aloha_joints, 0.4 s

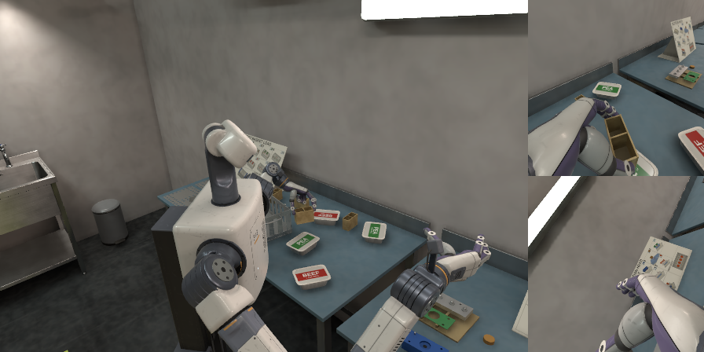R joints 46 25 -23 106 -113 47 -94, 613 -32 484, 3 100 6, 99 -3 -13, 96, tips 15 -12 123, 21 106 124, 4 106 125, -13 107 122, -28 104 102. L joints -33 25 85 103 86 -98 -12, 175 585 189, 22 -49 -84, -91 -41 0, 75, tips 15 -3 125, 23 -93 125, 6 -93 125, -10 -43 56, -22 -41 51. Torso joints 842. Base. Camera 376 -849 1013, -22 89 -41, 97 21 -9
[-0.574, 0.435, 1.475, 1.800, 1.504, -1.702, -0.209, 0.78, 0.015, -0.003, 0.125, 0.023, -0.093, 0.125, 0.006, -0.093, 0.125, -0.010, -0.043, 0.056, -0.022, -0.041, 0.051, 0.799, 0.435, -0.399, 1.843, -1.976, 0.826, -1.639, 1.00, 0.015, -0.012, 0.123, 0.021, 0.106, 0.124, 0.004, 0.106, 0.125, -0.013, 0.107, 0.122, -0.028, 0.104, 0.102, 0.842, 0.000, 0.000, 0.000]

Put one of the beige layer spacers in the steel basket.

[-0.755, 0.397, 1.677, 1.689, 1.612, -1.716, -0.267, 0.63, 0.015, -0.020, 0.125, 0.023, -0.085, 0.126, 0.006, -0.084, 0.124, -0.010, -0.043, 0.055, -0.021, -0.041, 0.052, 0.799, 0.435, -0.399, 1.842, -1.978, 0.825, -1.639, 1.00, 0.015, -0.012, 0.123, 0.021, 0.106, 0.124, 0.004, 0.106, 0.125, -0.013, 0.107, 0.122, -0.028, 0.104, 0.102, 0.842, 0.000, 0.000, 0.000]
